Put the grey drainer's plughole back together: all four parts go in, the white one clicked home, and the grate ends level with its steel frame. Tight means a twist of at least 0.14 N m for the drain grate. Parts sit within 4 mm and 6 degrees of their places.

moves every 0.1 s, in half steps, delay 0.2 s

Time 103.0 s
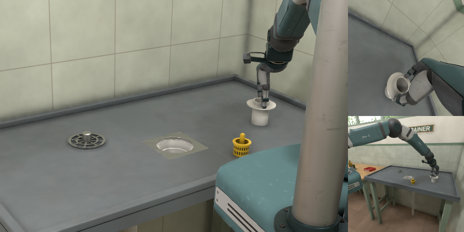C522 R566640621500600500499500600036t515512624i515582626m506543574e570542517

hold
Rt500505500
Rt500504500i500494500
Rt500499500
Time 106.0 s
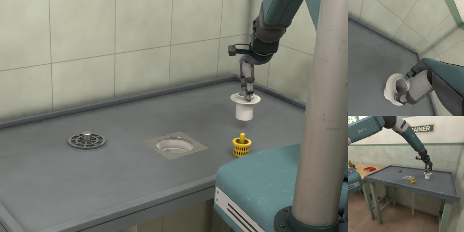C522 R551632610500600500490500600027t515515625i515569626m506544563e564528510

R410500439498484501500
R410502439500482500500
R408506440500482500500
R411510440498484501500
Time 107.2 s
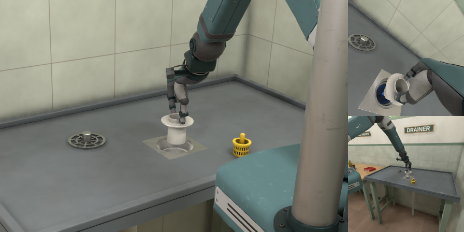C522 R507637579500600500461500592027t515515625i515569626m506544563e544519499

R498504501
R498516504
R497530506
R498540505
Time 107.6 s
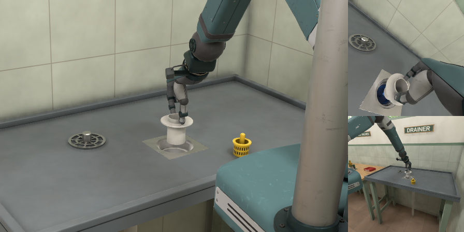C522 R506638579500600500461500592027t515515625i515569626m506544563e544519499

R501546502
R500548500
R500546500
R500542500
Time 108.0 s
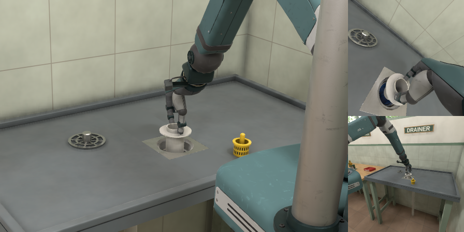C522 R506646579500600499461501592027t515515625i515569626m506544563e543525503

R500538500
R502532499
R502526499
R500518500
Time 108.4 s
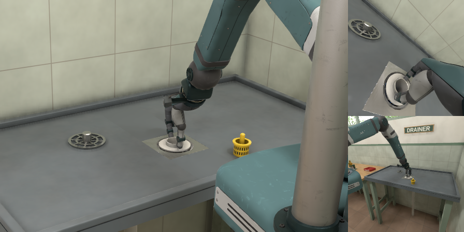C522 R506655580500600500461500592027t515515625i515569626m506544563e541532506

R500514500
R500506500
hold
hold
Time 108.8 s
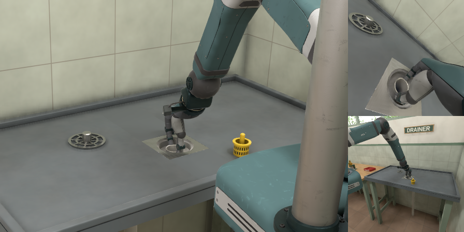C522 R506660580500600500461500592027t515515625i515569626m506544563e540535508

R500510500
R500520500
R501526497
R501532497
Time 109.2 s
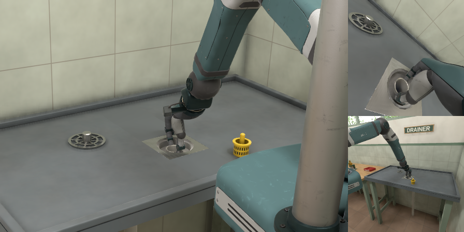C522 R506660580500600500461500592027t515515625i515569626m506544563e540535508

R501534497
R501538497
hold
R502536496
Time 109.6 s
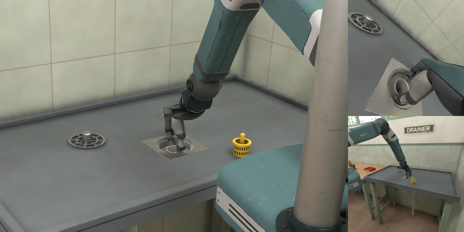C522 R506660580499600501461499592027t515513624i515567625m506544563e540536508

R502524496
R502512495
R500502496
R501496497
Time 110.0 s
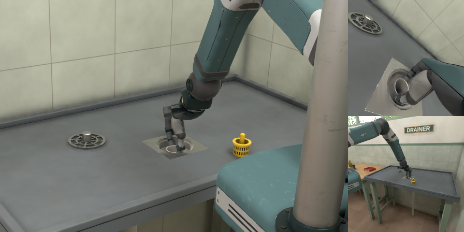C522 R506660580499600500461499592028t515513624i515567625m506544563e540536508

R501494497
hold
R500496500
Rt501521496i503478493
Rt501516497i502483495
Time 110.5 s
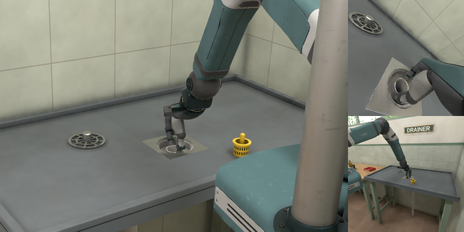C522 R506660580500600500461500592027t515515625i515569626m506544563e540535508

Rt500506500i501494499
Rt500499500i500501500
Rt500497500i500503500
Rt500496500i500505500
Rt501494499i501512499m500499505
Rt501498500i501509500m500500506
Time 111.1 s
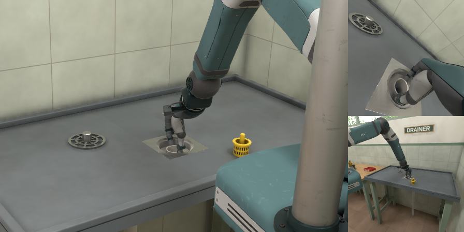C522 R506659580500600500461500592031t515512625i514572626m506544563e540535508

Rt500503500i500506500m500500506
Rt500503500i500506500m500500506
Ri500507500m500500505
R498498501t500502500
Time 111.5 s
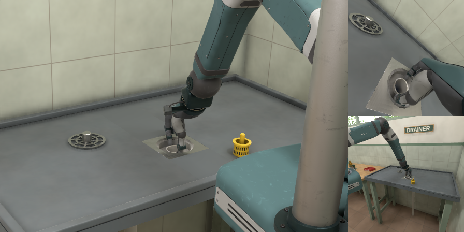C522 R506659579500600500461500592033t515512624i515576626m506544569e541535508

R498490501i500508500m500500502
R499478503
R506460499500500500500i500507500
R518444495500502500500
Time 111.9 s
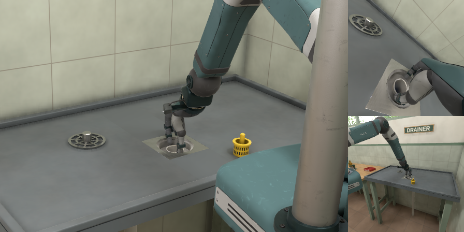C522 R506658579500600500461500592032t515514624i516578625m506544574e541534507

R541436488500506500500i500498500
R565436481500510500500i500496500
R581438477500514500500
R590444476500516500500i500498500
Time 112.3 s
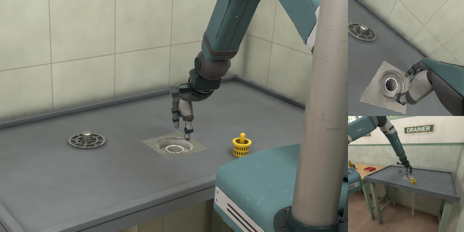C522 R512646578500600500464500593034t515514624i515583625m506544574e544525503

R595452473499516498500
R597460472497516499500
R592478475497516499500
R582498479499516498500
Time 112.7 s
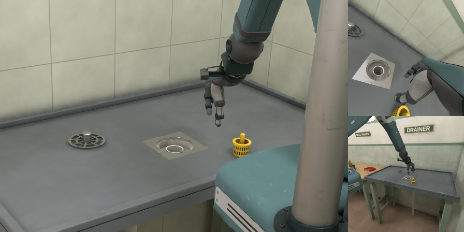C522 R532634572500600500475499597033t515514624i515580625m506544574e554511496

R557520486500510500500
R531532494500506500500
R515524498
hold
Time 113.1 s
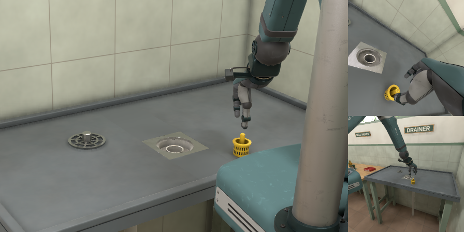C522 R546635568500600500485500599033t515514624i515580625m506544574e561507493

hold
hold
R501512502t500505500i500494500
R501524502t500512500i500488500
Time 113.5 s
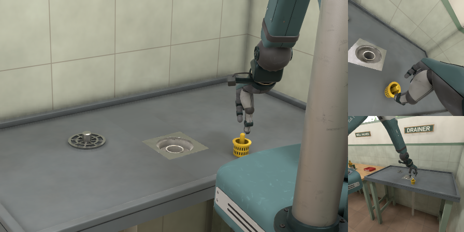C522 R547637568500600500485500599033t515514624i515580625m506544574e562509495

R502530499i500488500
R502528499t500507500i500496500
R500522500t500504499i500494499m500500499
R500516500t500503500i500496500m499500500
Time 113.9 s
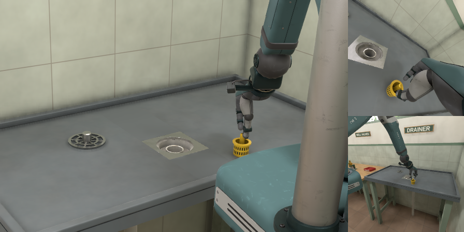C522 R547642568500600500485500599017t515524625i516569626m506544574e562512497

Rt500504499i500494499m500500499
Rt501511497i501488497m500500497
R500500500t500502499i500497499m500500501
Rt501507498i501493498m500500499
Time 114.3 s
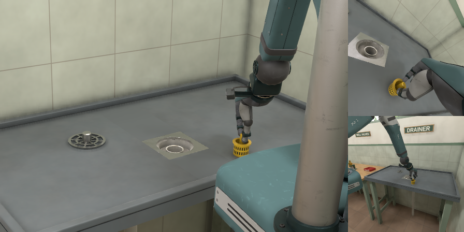C522 R547645568500600500485500599010t515529624i516563625m506544573e561514500

Rt500497501i500503501m500500502
Rt500504500i500497500m500500499
Rt500508498i501492498m500500497
Rt500510498i501490497
Rt500509498i501491497m500500497
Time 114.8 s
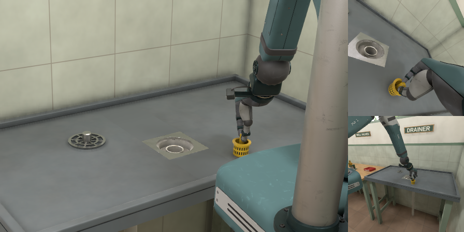C522 R547645568500600500485500599004t516533623i516559624m506543573e561514500

Rm500500497
Rt501509497m500500497
Ri501491497m500500497
Rt501509497m500500497
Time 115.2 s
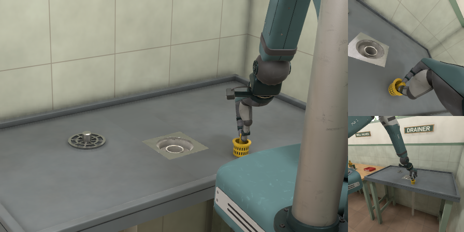C522 R547645568500600500485500599001t515535623i516557624m506544569e561514500

R500492500
R498482501m500500497
R488472502500496500500
R472466507500494500500
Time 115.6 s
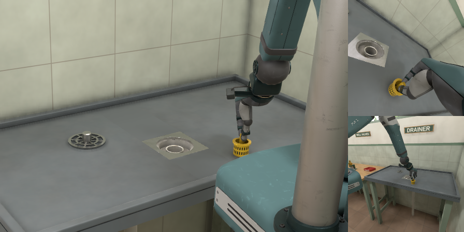C522 R547644568500600500485500599000t515535623i516557624m506544566e561514499

R449470515500490500500m500501499
R430478519500486500500
R414486523500484500500
R407494523500484500500
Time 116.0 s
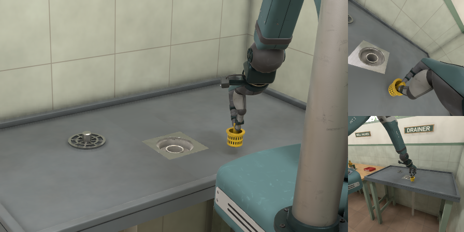C522 R541638570500600500481500598001t515535623i516557624m506544563e559511496

R407502523500484500500
R409508522500484500500
R419516519500488500500
R431522516501490502500
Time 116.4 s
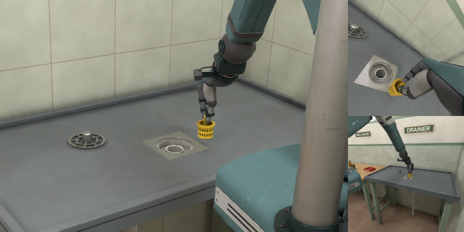C522 R522636575500600500469500595001t515535623i516557624m506545563e551514497

R454524512501494502500
R473524506500496500500
R488516502
R496506500501500502500
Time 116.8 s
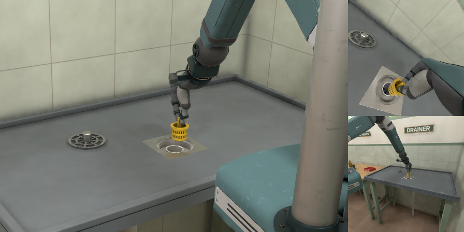C522 R508641578500600500462500592001t515535623i516557624m506545563e544521500

R499500498
hold
hold
hold
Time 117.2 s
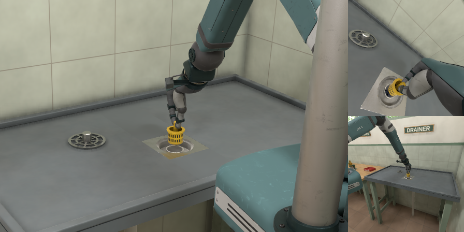C522 R506643579500600500461500592001t515535623i516557624m506545563e543523501

R500510500
R500520500
R500526500
R500528500
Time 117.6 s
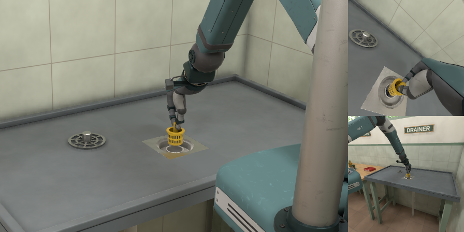C522 R506644579500600500461500592001t515535623i516557624m506545563e543523502

R502530499
R502530499
R500528500
R500524500
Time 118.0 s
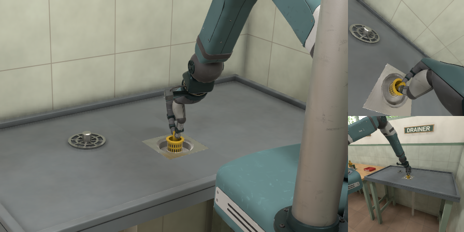C522 R506650578500600500461500592001t515535623i516557624m506545563e542527504

R502520499
R500514500
R500508500
hold
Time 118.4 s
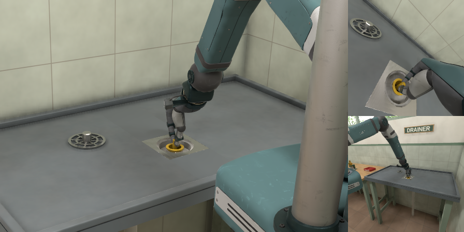C522 R506655579500600500461500592001t515535623i516557624m506545563e541531506

hold
Rt501505499i501495499
Rt500499500i500499500
Rt500498500i500502500
Rt500496500i500504500
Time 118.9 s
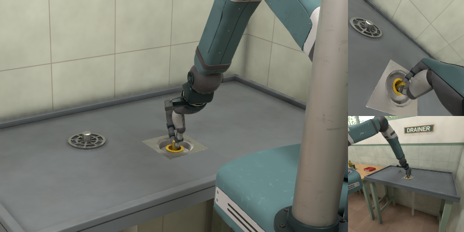C522 R506656579500600500461500592001t516535623i516557624m506545563e541532506

Rt500492500i500510500m500500502
Rt500492501i499510501m500497504
Rt500494501m500499507
Rt500497501m500500506
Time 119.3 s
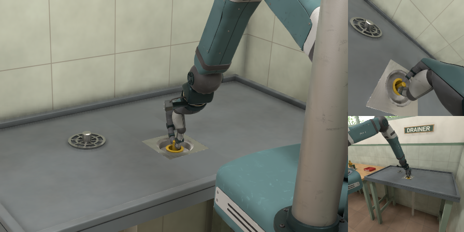C522 R506656578500600500461500592008t515530623i516562624m506545563e541532506

Rt500498500i500502500m500501506
Rt500499500i500501500m500500502
Rm500500502
Rm500500502
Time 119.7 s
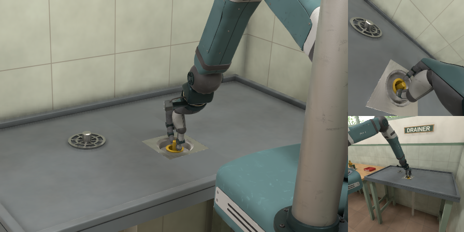C522 R506656579500600500461500592017t515524624i515570625m507543571e541532506

R500494500
R500484500
R496472500500498500500
R487460501
R465456499500494500500
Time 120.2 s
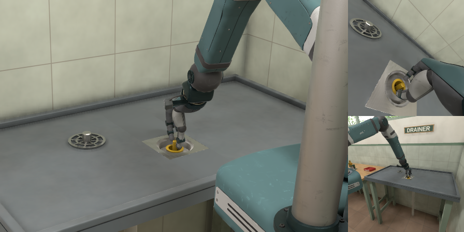C522 R506655579500600500461500592018t515524624i515570625m507543574e541531506

R436462497500488500500
R415470500500486500500
R403476500500486500500
R401482499500486500500
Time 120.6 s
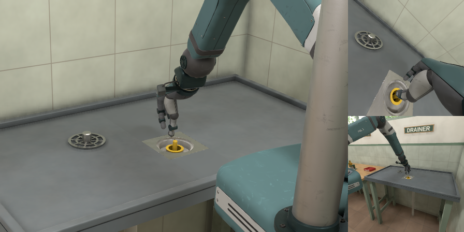C522 R499646578500600500457500590018t515524624i515570625m507543574e539526502

R400486497500486500500
R398490498500486500500
R398494498500486500500
R404500497501488502500
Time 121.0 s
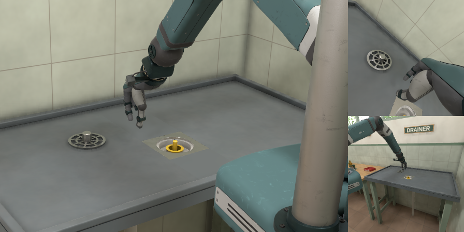C522 R478642578500600500447500585018t515524624i515570625m507543574e531530500

R416506497501490502500
R434514496500490500500
R455520498
R474518499501498502500
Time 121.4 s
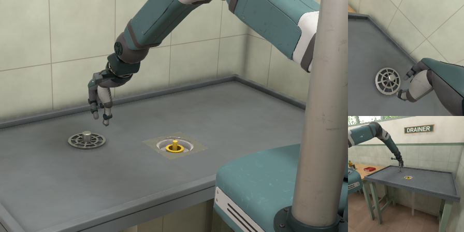C522 R457642578500600500439501579018t515524624i515570625m507543574e522539499

R488510500
R497502499
hold
hold
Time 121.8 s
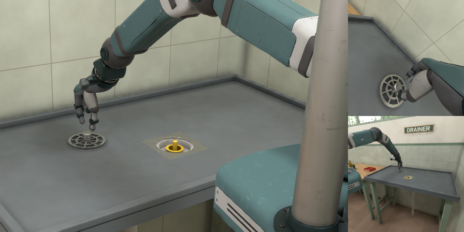C522 R451645577500600500437500578018t515524624i515570625m507543574e519546499

R500512500t500503500i500497500
R500524500t501507499i501493499m500500498
R500530500t500503500i500497500m499500500
R500526500t500498500i500502500m500500501
